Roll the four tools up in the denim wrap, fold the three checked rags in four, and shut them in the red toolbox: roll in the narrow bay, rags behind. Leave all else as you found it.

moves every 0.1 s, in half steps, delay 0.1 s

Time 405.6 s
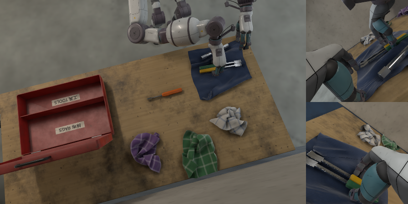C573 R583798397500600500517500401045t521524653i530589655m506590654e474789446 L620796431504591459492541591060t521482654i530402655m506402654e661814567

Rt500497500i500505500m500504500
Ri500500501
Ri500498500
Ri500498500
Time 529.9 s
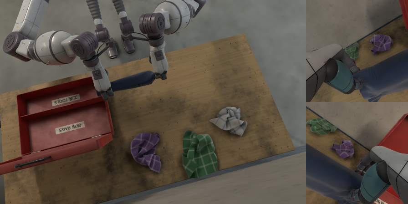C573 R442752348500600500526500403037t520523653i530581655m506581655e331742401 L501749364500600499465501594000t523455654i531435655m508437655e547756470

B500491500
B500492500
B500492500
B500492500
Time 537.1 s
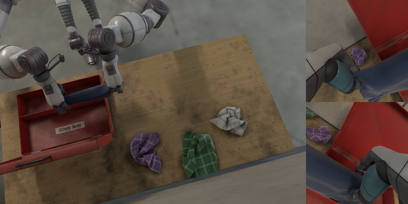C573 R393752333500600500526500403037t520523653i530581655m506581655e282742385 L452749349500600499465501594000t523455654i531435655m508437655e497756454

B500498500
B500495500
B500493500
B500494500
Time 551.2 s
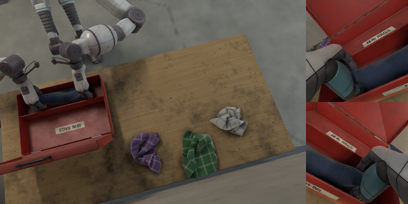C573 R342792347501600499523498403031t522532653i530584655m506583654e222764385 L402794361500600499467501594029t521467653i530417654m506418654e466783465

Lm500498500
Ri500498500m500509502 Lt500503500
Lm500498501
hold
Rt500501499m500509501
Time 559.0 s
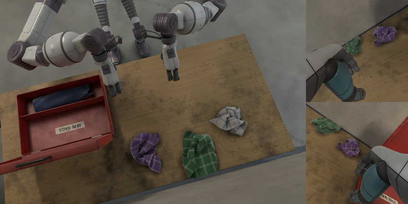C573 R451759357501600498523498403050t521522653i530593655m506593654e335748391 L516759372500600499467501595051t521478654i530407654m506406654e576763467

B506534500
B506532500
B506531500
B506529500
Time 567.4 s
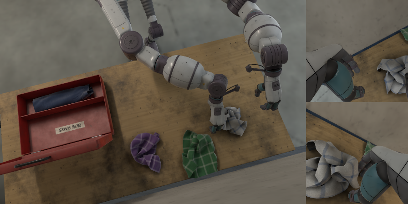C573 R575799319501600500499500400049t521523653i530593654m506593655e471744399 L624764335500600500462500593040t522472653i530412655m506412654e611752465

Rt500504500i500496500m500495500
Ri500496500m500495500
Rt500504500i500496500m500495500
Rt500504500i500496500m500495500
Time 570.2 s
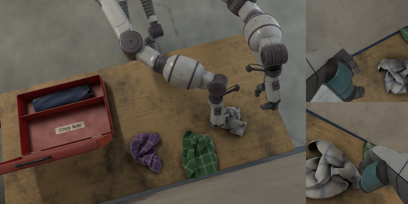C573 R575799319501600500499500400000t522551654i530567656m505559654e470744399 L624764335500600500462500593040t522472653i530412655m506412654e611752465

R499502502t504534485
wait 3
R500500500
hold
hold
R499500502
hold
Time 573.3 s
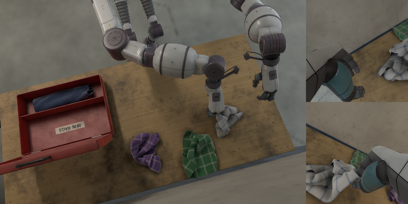C573 R566768328500600499506499400000t521551654i529567656m504559653e454727391 L621763347500600500469500595040t522472653i530412655m506412654e618756476

R462418530503490499500 L484492533500512500500
R462422530502490501500 L483496535502510501500
R463418528502490501500 L483490532502510501500
R461420529502490501500e456460497 L484494533502510501500
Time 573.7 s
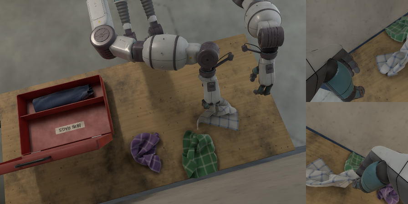C573 R558751334500600500512500401000t521551654i529567656m504559653e443718389 L618761354501600499477501597040t522472653i530412655m506412654e621757482

R461418529502490501500e457456499 L484494533502512501500
R462418527502492501500 L483492532502512501500
R463418525503492499500 L483490532500510500500
R464418524503492499500 L478494531500510500500
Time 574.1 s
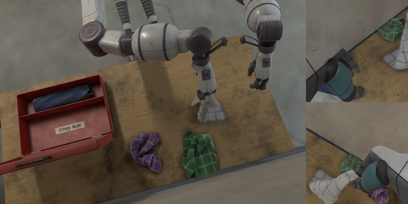C573 R549732341500600500519500402000t520551654i529567656m504559653e433709389 L614759362501600500485500599040t522472653i530412655m506412654e624757488

R463418518502492501500e469460506 L475490529502512501500
R465414515500494500500e473456508 L475488529501512503500
R464416514500494500500e477456509 L474488531502512501500
R464412514500494500500 L472486530500512500500e509492518
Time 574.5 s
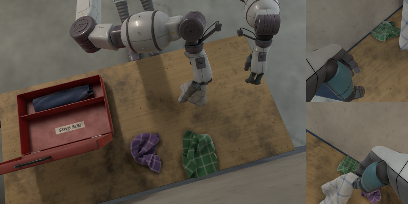C573 R542718344500600500524500403000t520551654i529567656m504559653e428703389 L610758367500600500492500600040t522472653i530412655m506412654e625758491

R465416515502494501500 L471488528500512500500
R469422513502494501500 L476486525501512503500
R473436511 L480492522502510501500
R481456506500496500500 L487496515502506501500
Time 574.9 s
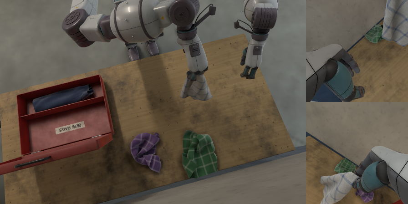C573 R535701347500600500528500404000t520551654i529567656m504559654e424694391 L604755373500600500501500600040t522472653i530412655m506412654e627757495

R488470504 L490498510500504500500
R494486501
hold
L500500500502500501500
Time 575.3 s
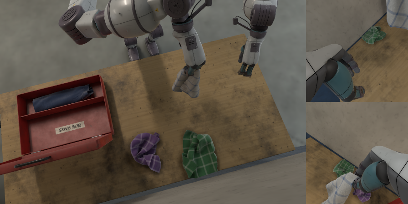C573 R532693348500600500530500404000t520551654i529567656m504559654e423692392 L602754375501600499504500600040t522472653i530412655m506412654e627757496

hold
hold
hold
hold
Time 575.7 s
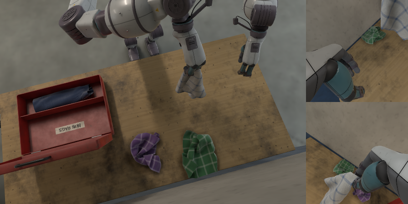C573 R532694348500600500530500404000t520551654i529567656m504559654e423692392 L602754375500600500504500600040t522472653i530412655m506412654e627757496

hold
hold
hold
hold
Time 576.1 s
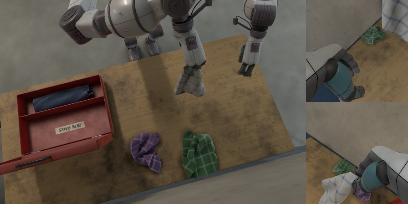C573 R532694348500600500530500404000t520551654i529567656m504559654e423692392 L602754375500600500504500600040t522472653i530412655m506412654e627757496

hold
hold
hold
hold
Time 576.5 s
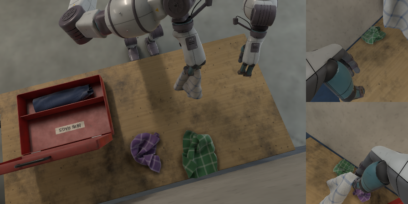C573 R532694348500600500530500404000t520551654i529567656m504559654e423692392 L602754375500600500504500600040t522472653i530412655m506412654e627757496

hold
hold
hold
hold
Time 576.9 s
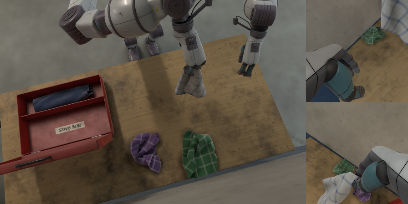C573 R532694348500600500530500404000t520551654i529567656m504559654e423692392 L602754375500600500504500600040t522472653i530412655m506412654e627757496

hold
hold
hold
hold
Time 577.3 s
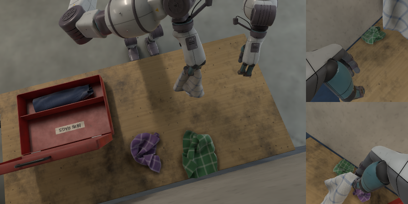C573 R532694348500600500530500404000t520551654i529567656m504559654e423692392 L602754375500600500504500600040t522472653i530412655m506412654e627757496

hold
hold
hold
hold
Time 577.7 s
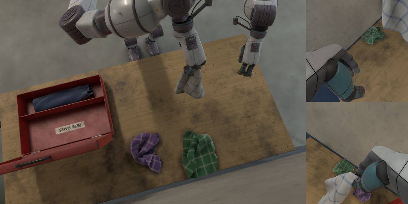C573 R532694348500600500530500404000t520551654i529567656m504559654e423692392 L602754375500600500504500600040t522472653i530412655m506412654e627757496

hold
hold
hold
hold
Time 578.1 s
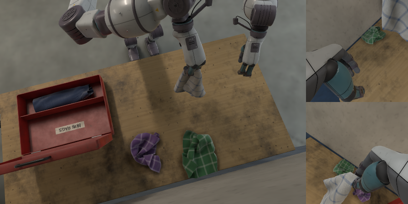C573 R532694348500600500530500404000t520551654i529567656m504559654e423692392 L602754375500600500504500600040t522472653i530412655m506412654e627757496

hold
hold
hold
hold
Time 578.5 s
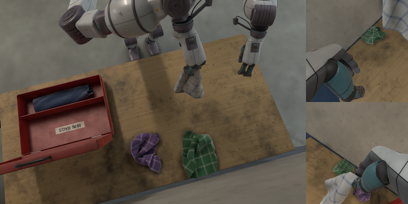C573 R532694348500600500530500404000t520551654i529567656m504559654e423692392 L602754375500600500504500600040t522472653i530412655m506412654e627757496

hold
hold
hold
hold
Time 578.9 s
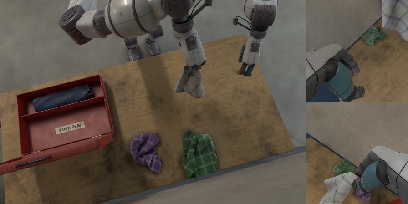C573 R532694348500600500530500404000t520551654i529567656m504559654e423692392 L602754375500600500504500600040t522472653i530412655m506412654e627757496

hold
hold
hold
hold
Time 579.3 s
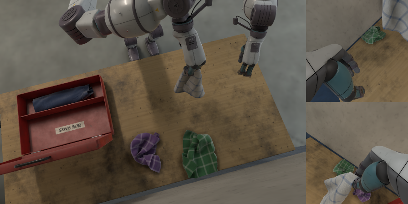C573 R532694348500600500530500404000t520551654i529567656m504559654e423692392 L602754375500600500504500600040t522472653i530412655m506412654e627757496

hold
hold
hold
hold
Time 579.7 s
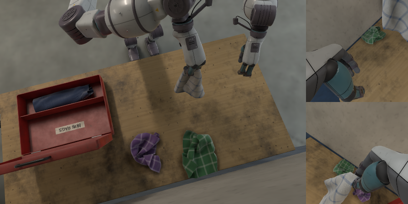C573 R532694348500600500530500404000t520551654i529567656m504559654e423692392 L602754375500600500504500600040t522472653i530412655m506412654e627757496

hold
hold
R501500498500496500500
R502502497500492500500
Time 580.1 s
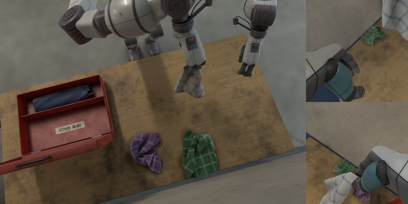C573 R532694348500600500530500404000t520551654i529567656m504559654e423692392 L602754375500600500504500600040t522472653i530412655m506412654e627757496

R504504491500484500500
R506504487500476500500
R507506486500470500500
R510506485501466498500e493514495
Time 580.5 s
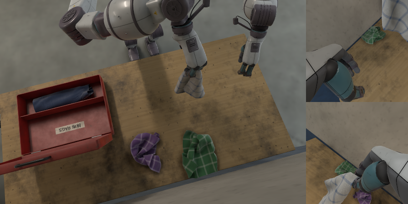C573 R533694346499600500539500408000t520551654i529567656m504559654e423693392 L602754375500600500504500600040t522472653i530412655m506412654e627757496

R511506484501464498500
R511506484501464498500 L500500500
R513506485498464499500
R511506484498464499500
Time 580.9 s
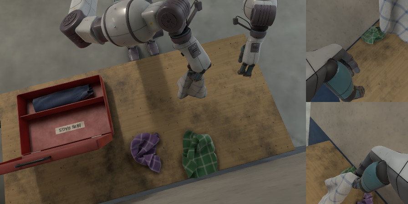C573 R536696343499600500563501422000t520551654i529566656m504560654e423698390 L602754375500600500504500600040t522472653i530412655m506412654e627757496

R511506484501464498500
R511506484501464498500
R513508482500464500500
R511508484500464500500
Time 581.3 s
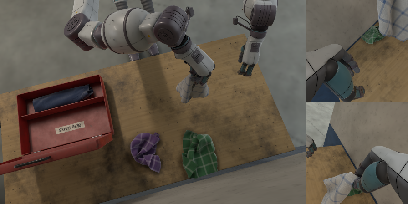C573 R538697340500600500579500439000t520551654i529566655m504560654e425701390 L602754375500600500504500600040t522472653i530412655m506412654e627757496

R511508484501464498500
R510510485501464496500e517510500
R509512484499466494500
R509516484499466494500
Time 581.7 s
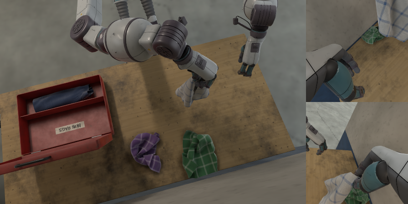C573 R541698337501600500592499461000t520551654i529566655m504560654e430703390 L602754375500600500504500600040t522472653i530412655m506412654e627757496

R509518484499466494500
R507520486500464493500
R507520486502464494500
R507520486502464494500
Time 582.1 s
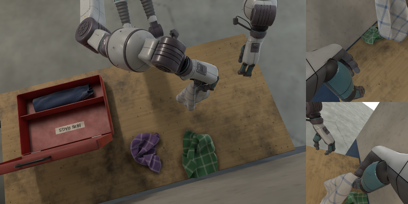C573 R542701334505600500599495485000t519551654i529566655m504560654e434706389 L602754375500600500504500600040t522472653i530412655m506412654e627757495

R507520486500466493500
R507520486499466494500
R507520486499466494500
R508520488499466494500m503490495
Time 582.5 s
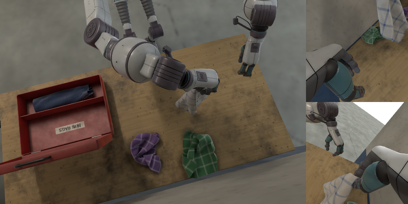C573 R544706331509600502599490509000t519551653i529565655m504560654e443708391 L602754375500600500504500600040t522472653i530412655m506412654e627757495

R501528496501468496500
R494536505499472497500
R483548515499478502500
R473556525497484505500e449554475 L498500499
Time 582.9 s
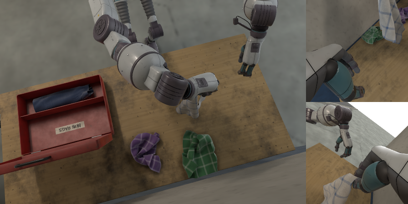C573 R545711330512599505594487531000t520551654i529565655m507561655e451707393 L602754376500600500504500600040t522472653i530412655m506412654e627757495

R466562532498488506500
R462564537498490506500
R463564540499492504500m500488494
R462560542499496504500
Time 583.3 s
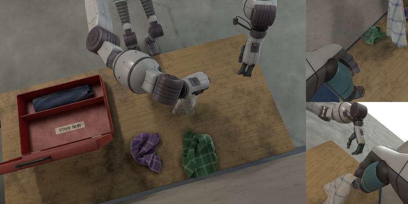C573 R538723336508600503591491541000t519551653i529565655m507562655e439720388 L602754375500600500504500600040t522472653i530412655m506412654e627757496

R459560542501498506500
R456560543e427558493
R456560543501500503500
R456558543499500504500
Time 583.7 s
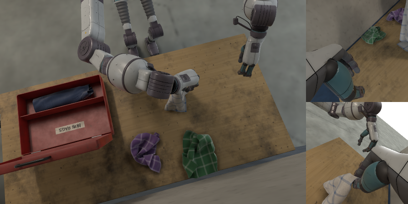C573 R530736344505600502590494543000t519552653i529565655m505561655e425734386 L602754375500600500504500600040t522472653i530412655m506412654e627757496

R459558542
R459558542499500504500
R458560544
R456558543499500504500
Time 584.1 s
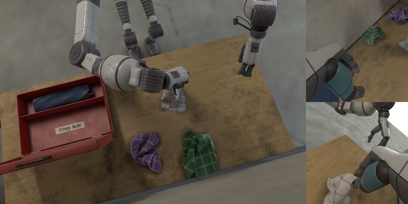C573 R521748353503600501590497543000t519552653i529565655m505561655e411745386 L602754375500600500504500600040t522472653i530412655m506412654e627757496

R456556543502502504500e438538513
R455554544502504504500e434534515
R453550547501506503500
R450548548499508502500
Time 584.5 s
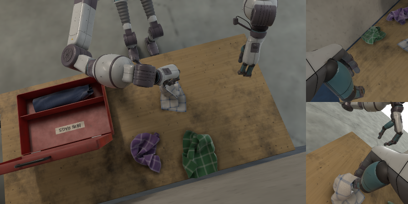C573 R512759361500600500591500542000t519552653i529565655m505561655e398753389 L602754375500600500504500600040t522472653i530412655m506412654e627757496

R449542550500510500500
R449542550503512499500
R448542551503512499500
R446542550502512501500e420520535
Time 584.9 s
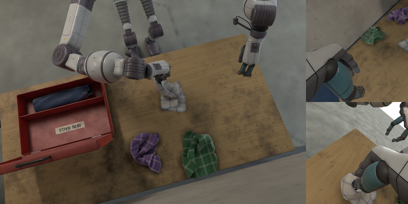C573 R501769372500600500594500535000t519552653i529565655m505561655e382761394 L602754375500600500504500600040t522472653i530412655m506412654e627757496

R447542549500512500500
R447540549500512500500
R452538545502510501500
R459532538502508501500
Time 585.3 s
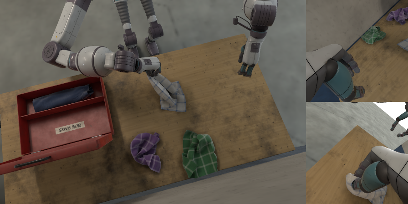C573 R490777382500600499596500527000t519552653i529565655m505561655e366765401 L602754375500600500504500600040t522472653i530412655m506412654e627757496

R472524527502506501500
R482516519
R492506509501502498500
hold
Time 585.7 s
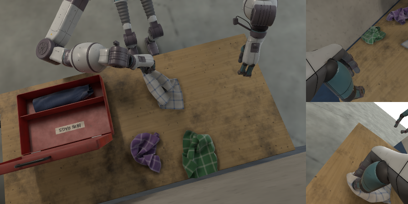C573 R484782388500600500597500522000t520552653i529565655m505561655e358767407 L602754375500600500504500600040t522472653i530412655m506412654e627757496

hold
hold
L491504499500502500500
L481506496500504500500
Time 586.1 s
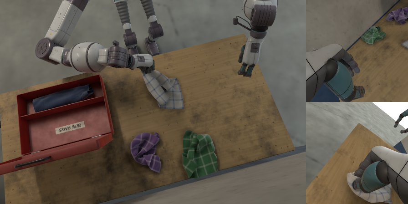C573 R484783388500600500598500522000t520552653i529565655m505561655e357767407 L602754375500600500504500600040t522472653i530412655m506412654e627757496

L461512493500508500500
L445516489500512500500
L426522483500514500500
L418524482500516500500
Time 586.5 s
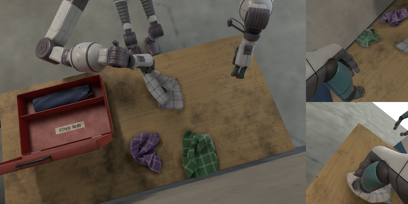C573 R484783388500600500598500522000t520552653i529565655m505561655e357767407 L591757373500600500512500599040t522472653i530412655m506412654e625760492

L415526483500518500500e481516468
L414526484500518500500e481514468
L414526484499518502500
L415526483499518502500
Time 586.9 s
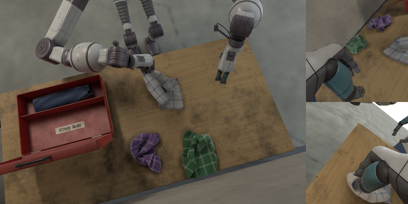C573 R484783388500600500598500522000t520552653i529565655m505561655e357767407 L575762370501600500523500597040t522472653i530412655m506412654e622762486

L415526483500518500500
L415526483500516500500
L414524484500516500500
L415526483499518502500
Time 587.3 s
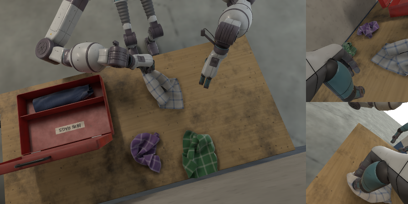C573 R484783388500600500598500522000t520552653i529565655m505561655e357767407 L558767366500600500534500594040t522472653i530412655m506412654e616766478

L422524483499516502500
L434522486500514500500e474510470
L452514491500510500500e483502479
L472508495500506500500
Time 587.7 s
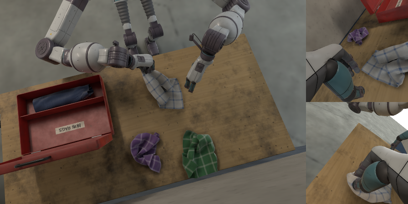C573 R484783388500600500598500522000t520552653i529565655m505561655e357767407 L543772363501600500545500589040t522472653i530412655m506412654e610770471

L488504499
L496500499
hold
hold
L496504502500502500500t500498500i500502500m500501500
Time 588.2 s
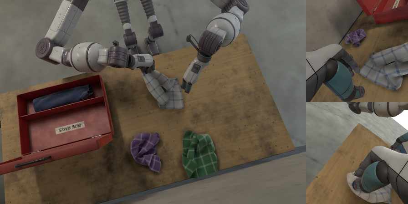C573 R484783388500600500598500522000t520552653i529565655m505561655e357767407 L540773362500600500546500589040t522472653i530412655m506412654e608770469

L489510505500504500500t500495500i500505500m500504500
L477518509500508500500i500505500
L465524512502512501500t500496500i500504500m500504500
L455532515503516499500m500501500
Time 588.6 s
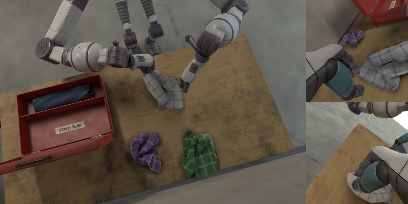C573 R484783388500600500598500522000t520552653i529565655m505561655e357767407 L537775364500600500550500587032t522468653i530416655m506416654e608771469

L449536518503518499500t500491498i500507498m500503499
L446536519501518498500t499499500i500501500m500501500
L449536518501516498500t500497500i500503500m500501500
L451536518503516499500t500504501i500497501
